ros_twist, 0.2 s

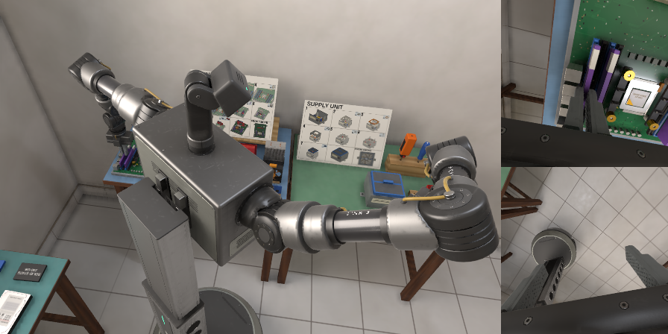R 400 -493 1319, 0 1 -100, 0 -100 -1, 110. L 119 712 912, 0 1 -100, 63 -78 -1, 5. Base. Camera -340 -548 2129, 50 47 -73, 72 -69 4

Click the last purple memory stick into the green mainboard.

right_twist: {linear: {x: 0.000, y: 0.000, z: 0.000}, angular: {x: 0.00, y: 0.00, z: 0.00}}
right_gripper: {position: 0.110}
left_twist: {linear: {x: 0.001, y: -0.001, z: -0.018}, angular: {x: 0.00, y: 0.00, z: 0.00}}
left_gripper: {position: 0.000}
cmd_vel: {linear: {x: 0.000, y: 0.000}, angular: {z: 0.00}}
